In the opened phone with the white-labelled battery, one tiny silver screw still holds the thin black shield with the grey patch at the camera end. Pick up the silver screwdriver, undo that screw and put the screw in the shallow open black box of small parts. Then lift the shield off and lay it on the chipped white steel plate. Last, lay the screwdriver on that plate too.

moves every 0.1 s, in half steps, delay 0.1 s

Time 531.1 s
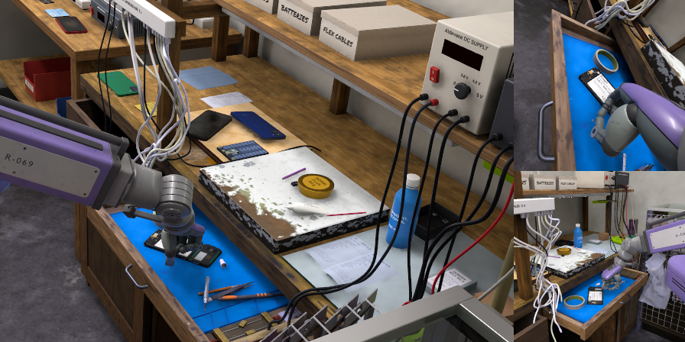C529 R483731558498599488517513598000t518540603i520552602m507534578r492530571l483531564e461668529

hold
R499506499500502503500m500500501r500500499
R499514499501502507500t500499500i500502500m500501503r499500502l500500502
R500518497t500497501i499506502m499501506r499501503l499501504
R501516499i499506502m499502507r499502505l499501505
R500514500r500501503l500502504
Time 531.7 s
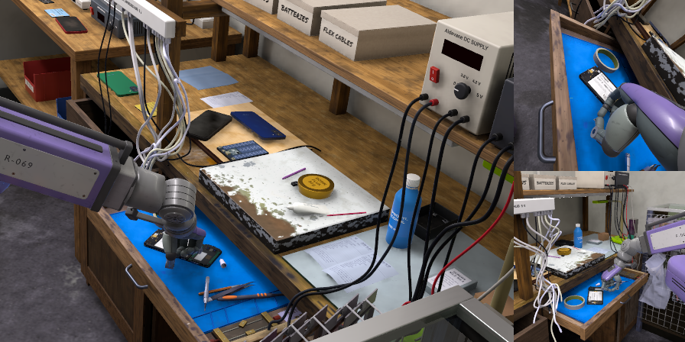C529 R483733557494599488517513598000t518539603i520554603m507535581r491530573l482531565e463670529

R500510500r500501503
R499506499i500501500l501501502
Rm500500501
R499500496
R499500493l500500501
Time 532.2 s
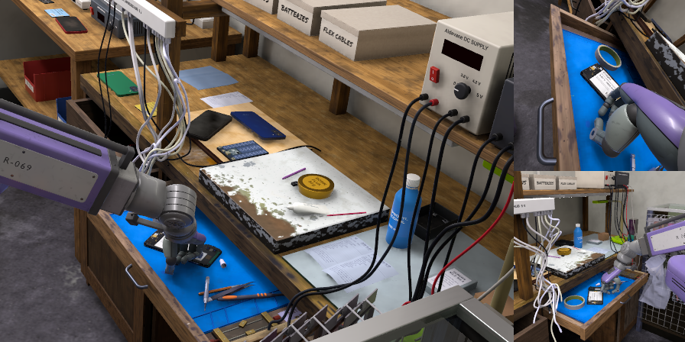C529 R484736558494599488517513598000t518537604i519558604m506536586r491532578l482533569e463672529

hold
R497498494
R497500494
Ri499501501
R500500497
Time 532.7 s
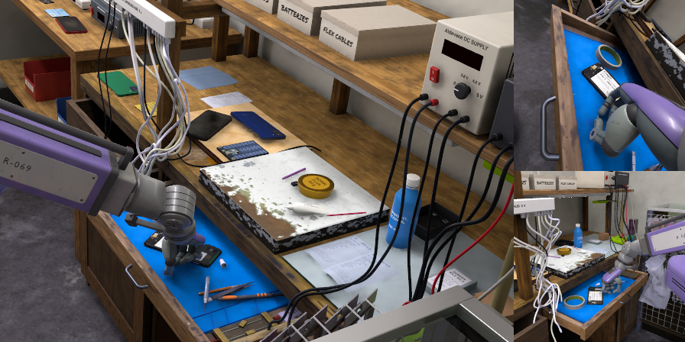C529 R483736556494599488517513598000t518537604i519559604m506536587r491532578l482533570e463672528

hold
hold
R500500497
R500500494
hold
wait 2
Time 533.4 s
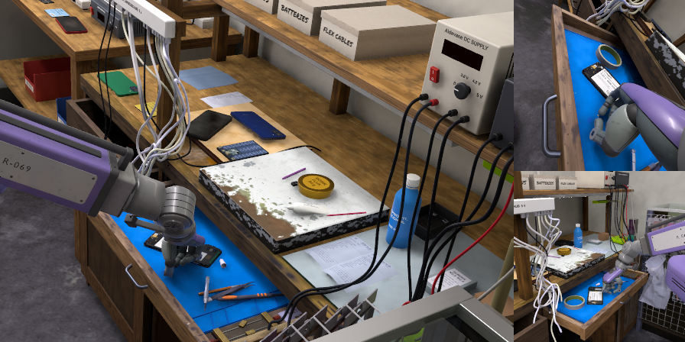C529 R483736556494599488517513598000t518537604i519559604m506536587r491532578l482533570e463672528

R499500496
hold
R499500496
hold
hold
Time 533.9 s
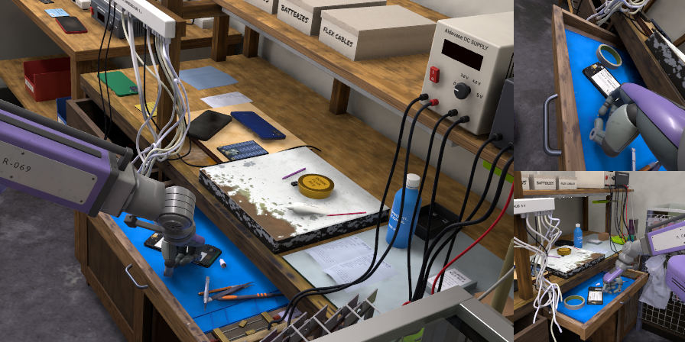C529 R483736555494599488517513598000t518537604i519559604m506536587r491532578l482533570e463672528

hold
hold
R499502501
R499502504
R499502507
R499500507
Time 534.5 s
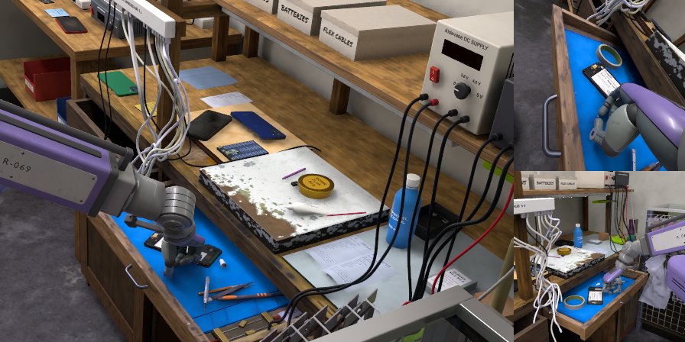C529 R483736556494599488517513598000t518537604i519558603m506536587r491532578l482533570e463672528

R499500504
hold
R500500500
Ri499503502
hold
Rt500503500i500498500
Rt500505500i501496500
R500502500i501496499
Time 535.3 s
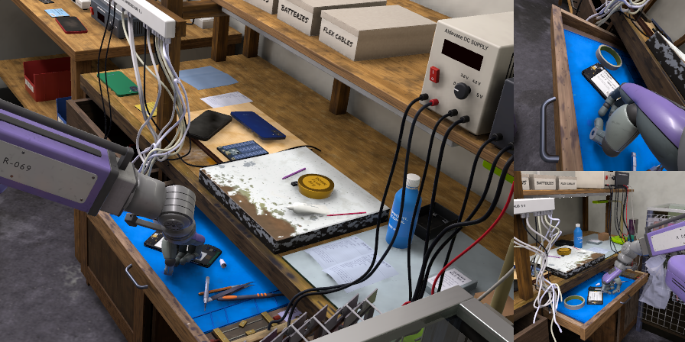C529 R483736557494599488517513598000t518538604i519557603m506536587r491532578l482533570e463672529

Ri501497499
R499500499
Ri500499500
R500502500t500497500
Rt500498500m500500499r500499499l501500500
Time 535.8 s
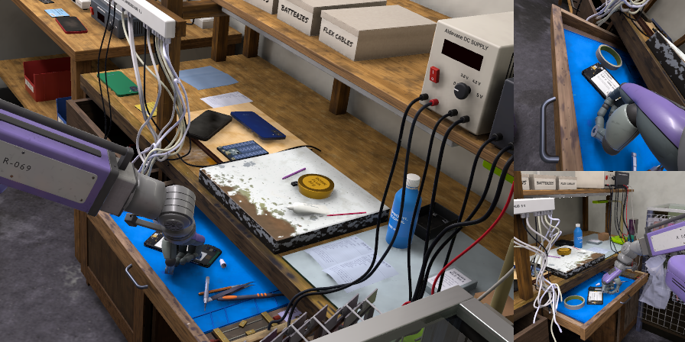C529 R483736557494599488517513598000t517542604i520553602m506536587r491532578l482533570e463672529

Rm500500498r500499498
Rm500499498l501499499
Ri500499499m500499498
hold
Rr500500498
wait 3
R499496499
R499494499
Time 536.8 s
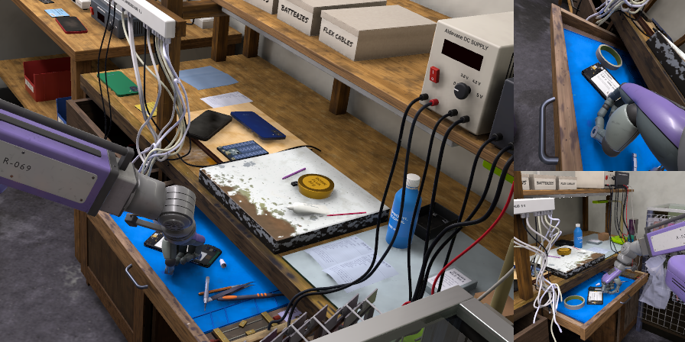C529 R483736557494599488517513598000t518540603i520552602m506535584r491531576l482531568e463673529

R499492499
R500488497
R500484497
R499482499
R499480499t500501499
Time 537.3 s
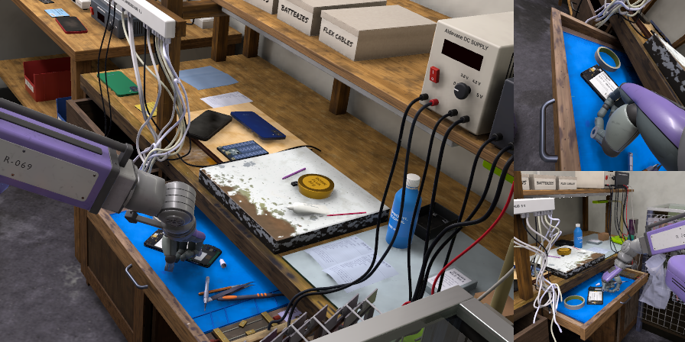C529 R483734557494599488517513598000t518539604i520552602m506535584r491531576l482531568e463671529

R500478500
R500478500
R499486499
hold
hold
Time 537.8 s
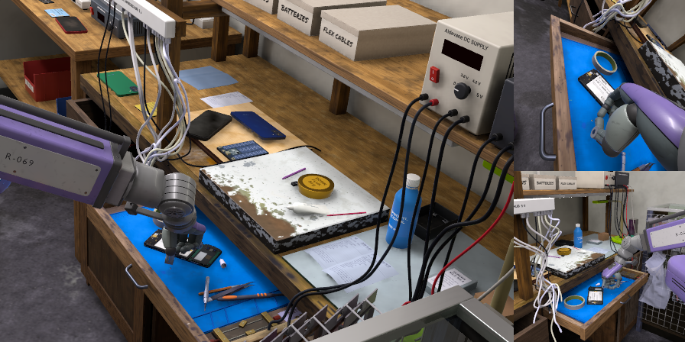C529 R483730557494599488517513598000t517539604i520552602m506535584r491531576l482531568e462667529

hold
R500510500490500501500i500500501
R501522501480500503500t500499500i499503501m500501501r500500501l500501501
R501524501t500498500i499506502m500501502l500501502
R500520500493500501500t500498500i499506501r500500502
R497514497i499504501
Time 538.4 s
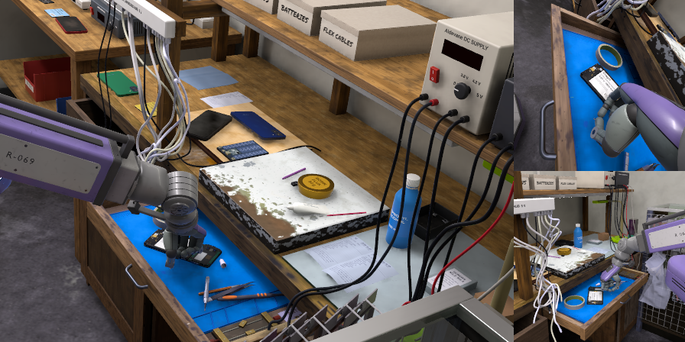C529 R483733557493598479517521596000t517539604i519555603m506536585r491531577l482532569e464669533

R499510499m500500501
R499504499
hold
hold
R499500499t500501500i500499500
R497502500t500505500i501496499
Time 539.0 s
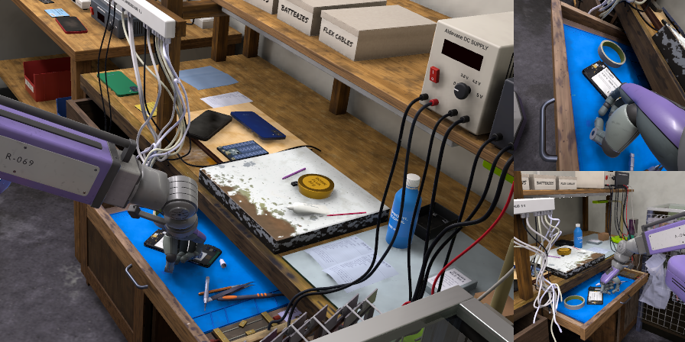C529 R483736557493597479517522596000t517537604i519558604m506536587r491531578l482532570e464671533

R497502500
R499504499i501496499
hold
R499504499
Rt500498499m500500499r500500499
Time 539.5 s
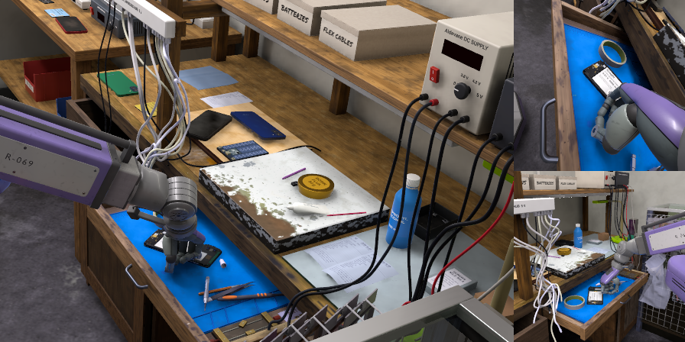C529 R483736557493597479517522596000t517542604i520554602m506536587r491531578l482532570e464671533

Rm500499497r500500497l501500498
Ri500499500m500499497r500499496
Rm500499497r500499496l501499497
Rt500501500i500499500m500500498r500499497
hold
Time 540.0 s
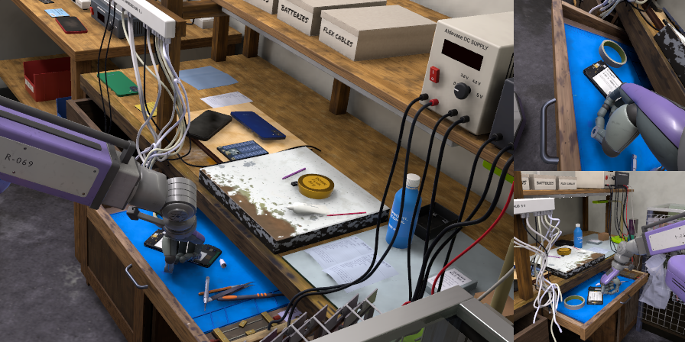C529 R483737557493598479517522596000t517540603i520552602m506534583r492531575l482532568e463671533

Rm500500499r500500498
R500500497
R501498499
R501494499
R499492499
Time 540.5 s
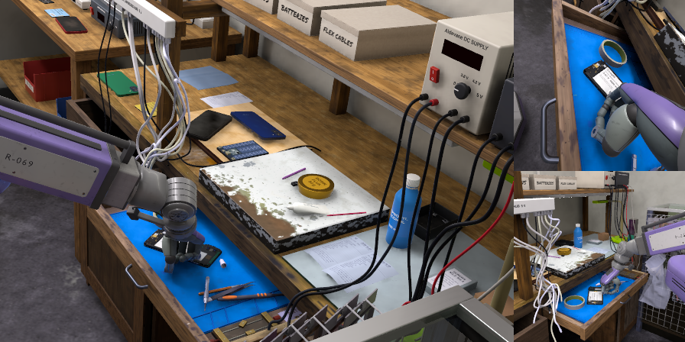C529 R483737557493597479517522596000t517541603i520552602m506534581r492530574l482531566e464671533

R499490499
R499488499
R499484499
R499480499
R499476499i500499499
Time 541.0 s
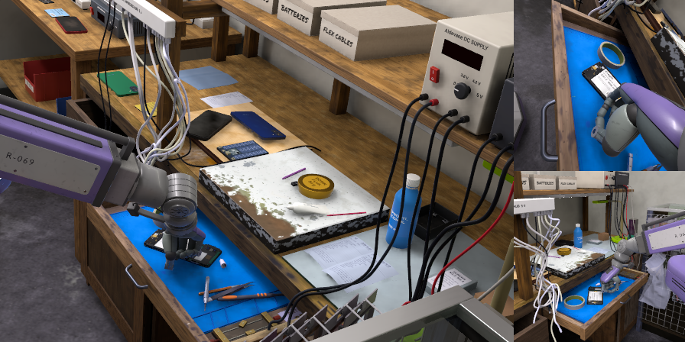C529 R483734557493597479517522596000t517540603i520552602m506534581r492530574l482531566e463669533

R501474499
R501478499
R499488499
hold
hold
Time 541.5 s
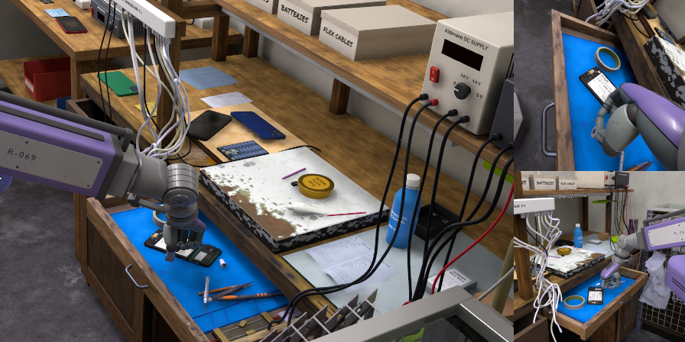C529 R483729557493597479517522596000t517540603i520552602m506534581r492530574l482531566e463665533

hold
hold
Rt500499500i499502501m500501502r500500501l500501502
Rt500498501i499505502m500501503r500501503
Ri499506502m500501504l500501502
Rm500501503r499501503l500501502
Ri500502500m500501503l500501502
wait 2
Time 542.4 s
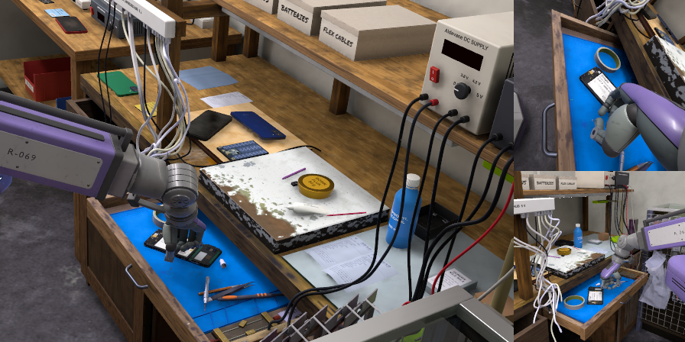C529 R483729557493597479517522596000t517538604i519558604m507536586r491531578l482532569e463665533

hold
Rt500502502
hold
Rt500502502
Rt501506498
Rt501506498
Rt501506498
Rt501506498
Rt501506497
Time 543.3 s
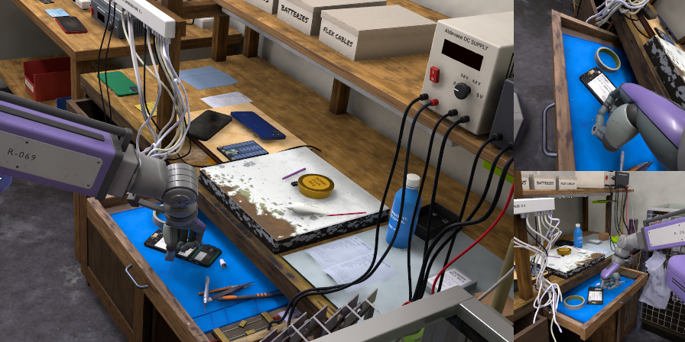C529 R483729557493597479517522596000t518545605i519558604m507536587r491532578l482533570e463665533

Rt501506497
Rt501506497
hold
Rt501506497
hold
R500504497t499490500
R503516494503500500500t499489501
R501522493
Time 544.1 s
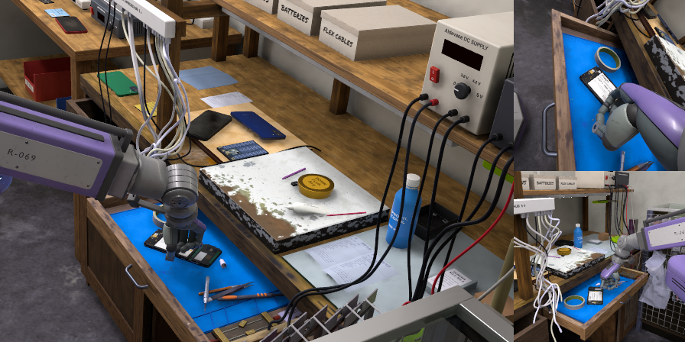C529 R483730557493597479517522596000t518545604i519559604m506537587r491532578l482533570e463665533

R500520494t499495499
R500514497
R500512500t500499499
R499510499
R499508499
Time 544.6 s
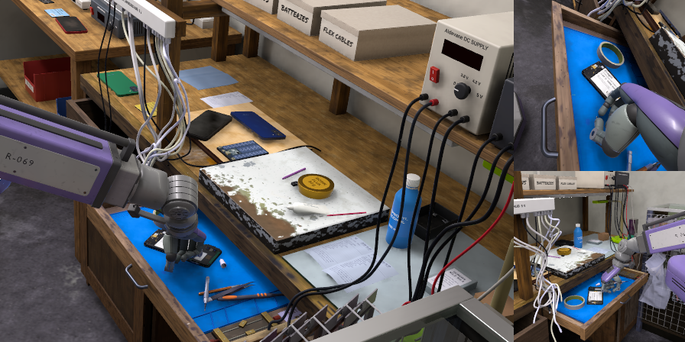C529 R483735556493598480517521596000t518537604i519558604m507536587r491532578l482533570e464670532

hold
hold
hold
R499502499
R499504499
hold
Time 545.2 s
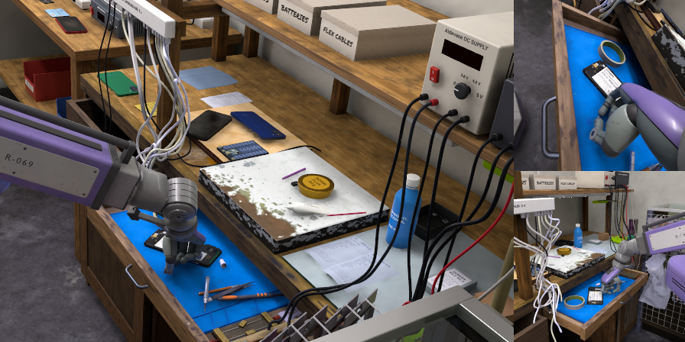C529 R483736556493598480517521596000t518537604i519558603m507536587r491532578l482533570e464671532

hold
Rt499501502i499501501
Rt500502502
Rt500502502i500501501
Rt501504500
Rt501506498
hold
Rt500503499
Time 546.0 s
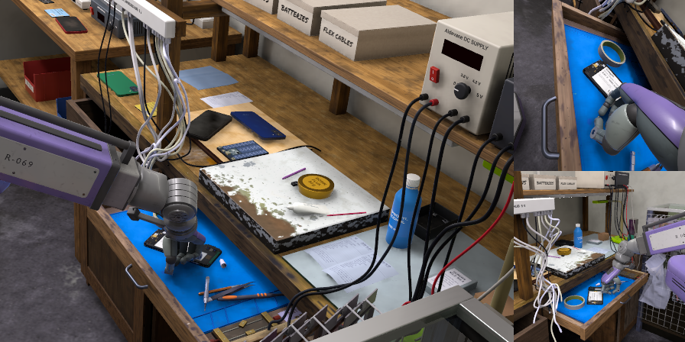C529 R483736556493598480517521596000t518540605i519558603m507536587r491532578l482533570e464671532

Rt500502499
hold
hold
R499498499
R499496499
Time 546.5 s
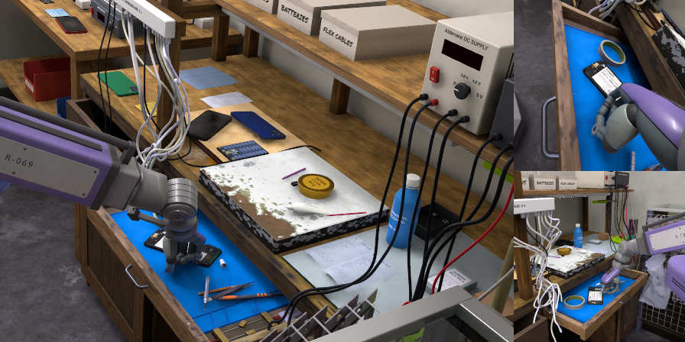C529 R483736556493598480517521596000t518544604i519558603m507536587r491532578l482533570e464671532

R499494499
R501492499
R501488499
R499486499
R499482499
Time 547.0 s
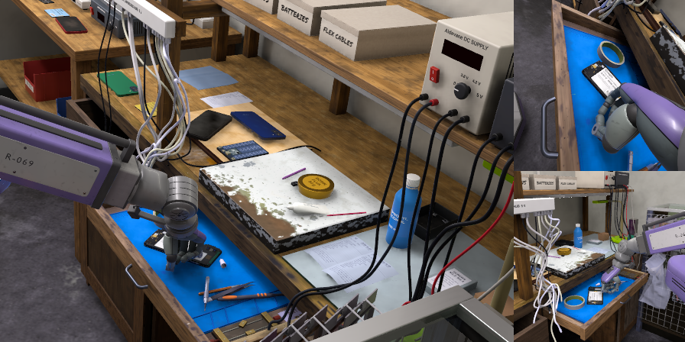C529 R483735556493598480517521596000t518544604i519559604m507536587r491532578l482533570e464670532

R499478499
R499474499
R499474499
R499484499
hold
